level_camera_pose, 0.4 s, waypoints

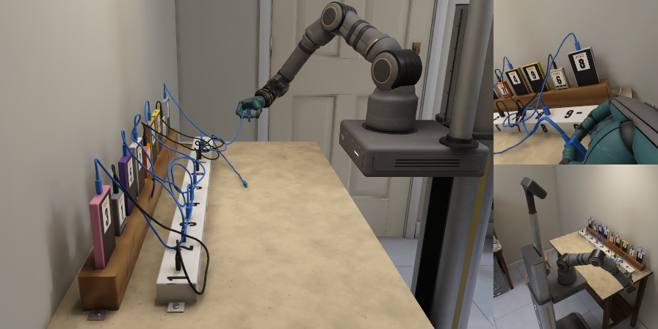R 9 334 1403, 3 45 -89, -100 0 -3, 0, tips 16 30 91, 16 46 92, 6 38 52. Base. Camera 1243, 0 33 95, 100 -1 0
R502584601503545411400500497000t500500500i500500500m500500500 B500500500

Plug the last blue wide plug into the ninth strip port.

R480583596504545411400501497001t500511495i502489494
